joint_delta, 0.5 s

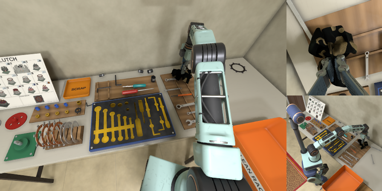R joints -12 68 -12 40 12 74 65, 711 92 87, -1 -1 -100, -88 -48 1, 4. Torso joints 352. Base. Camera -9 157 680, 58 18 -80, 30 -96 0

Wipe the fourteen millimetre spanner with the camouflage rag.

R500498501505501495499496 B500500500
